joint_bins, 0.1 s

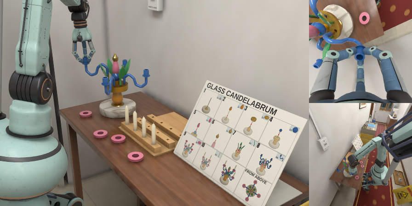R joints -35 -1 109 -10 64 -72, 326 204 254, 3 -4 -100, -36 93 -5, 18, tips 0 -19 146, 14 8 146, -14 8 146. Torso joints 175. Base. Camera -538 -1146 669, 65 66 -38, 71 -70 -1

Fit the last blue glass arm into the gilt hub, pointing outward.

129 128 128 128 128 127 6 128 128 128 128 128 128 128 128 128 128 128 128 128
